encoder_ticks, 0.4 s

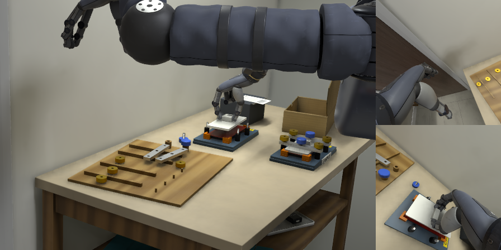R joints 31 85 -59 80 86 -25 7, 476 -605 74, 0 0 -100, 99 -17 0, 27, tips 15 25 124, 24 67 125, 7 67 125, -10 43 56, -22 42 51. L joints 86 13 -67 86 49 -97 62, 610 -4 358, 0 0 -100, -100 0 0, 96, tips 15 12 123, 21 -106 124, 4 -106 125, -13 -107 122, -28 -104 102. Torso joints 752. Base. Camera 72 1142 578, 28 -92 -29, -95 -30 6
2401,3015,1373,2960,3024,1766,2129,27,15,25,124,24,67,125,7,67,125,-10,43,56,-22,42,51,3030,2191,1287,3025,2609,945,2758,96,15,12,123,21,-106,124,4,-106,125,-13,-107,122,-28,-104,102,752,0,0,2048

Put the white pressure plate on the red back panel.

2391,3001,1368,2943,3027,1780,2119,12,17,41,120,22,58,123,6,59,122,-11,44,55,-22,42,51,3030,2191,1287,3025,2609,945,2758,96,15,12,123,21,-106,124,4,-106,125,-13,-107,122,-28,-104,102,752,0,0,2048
